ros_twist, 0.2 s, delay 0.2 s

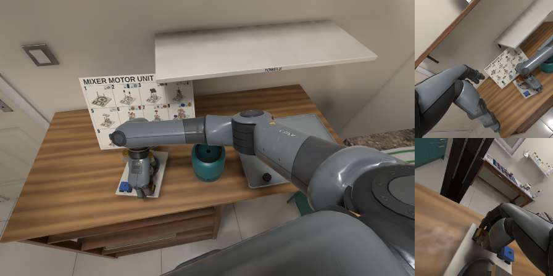R 433 83 945, 0 0 -100, -92 40 0, 17, tips 16 31 123, 25 64 124, 6 64 124, -14 43 56. L 389 327 1484, 0 1 -100, -94 35 0, 96, tips 17 13 122, 29 -106 123, 6 -107 125, -18 -107 121. Base. Head -20 54. Camera 118 -25 1591, 56 -20 -80, -34 -94 0

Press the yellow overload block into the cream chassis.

right_twist: {linear: {x: -0.001, y: -0.002, z: 0.007}, angular: {x: 0.00, y: 0.00, z: 0.00}}
right_gripper: {position: 0.016}
right_thumb: {thumb_x: -0.015, thumb_y: -0.136, thumb_z: 0.056}
right_index: {index_x: 0.008, index_y: 0.071, index_z: 0.023}
right_middle: {middle_x: 0.000, middle_y: 0.070, middle_z: 0.028}
right_ring: {ring_x: 0.000, ring_y: 0.000, ring_z: 0.000}
left_twist: {linear: {x: 0.000, y: 0.000, z: 0.000}, angular: {x: 0.00, y: 0.00, z: 0.00}}
left_gripper: {position: 0.096}
left_thumb: {thumb_x: 0.000, thumb_y: 0.000, thumb_z: 0.000}
left_index: {index_x: 0.000, index_y: 0.000, index_z: 0.000}
left_middle: {middle_x: 0.000, middle_y: 0.000, middle_z: 0.000}
left_ring: {ring_x: 0.000, ring_y: 0.000, ring_z: 0.000}
cmd_vel: {linear: {x: 0.000, y: 0.000}, angular: {z: 0.00}}
head: {pan: 0.00, tilt: 0.00}
